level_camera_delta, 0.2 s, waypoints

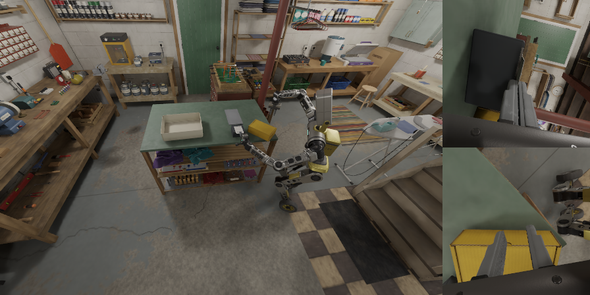R 555 901 1368, 3 100 -2, 92 -3 -38, 28. L 217 987 1152, -26 10 96, -2 -100 10, 0. Base. Camera 1925, 2 72 70, 100 -3 0

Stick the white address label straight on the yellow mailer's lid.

R500500500 L501491495500500499499 B500500500
